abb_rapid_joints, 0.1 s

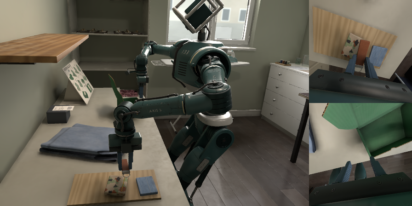R joints 92 59 -102 136 84 -82 77, 312 -197 166, 0 0 -100, 0 -100 0, 55. L joints 67 77 -81 95 83 -77 -65, 416 454 100, 0 1 -100, -99 -10 0, 25. Torso joints 378. Base. Camera 425 1192 600, -13 -93 -33, -99 13 4
T_ROB_R: MoveAbsJ [92.5,58.5,-102.1,135.7,83.7,-82.0,77.4], vmax, fine, tool0;
T_ROB_R: g_MoveTo 55.2;
T_ROB_L: MoveAbsJ [66.7,76.7,-81.4,95.0,82.8,-76.9,-65.4], vmax, fine, tool0;
T_ROB_L: g_MoveTo 25.0;
Set_torso [378.0];
Set_base [0.0,0.0,0.0];

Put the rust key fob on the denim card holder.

T_ROB_R: MoveAbsJ [92.4,58.5,-102.1,135.6,83.7,-82.0,77.3], vmax, fine, tool0;
T_ROB_L: MoveAbsJ [64.8,82.4,-81.4,100.8,83.5,-74.9,-65.5], vmax, fine, tool0;
T_ROB_L: g_MoveTo 20.2;
Set_base [-0.1,-0.3,0.0];
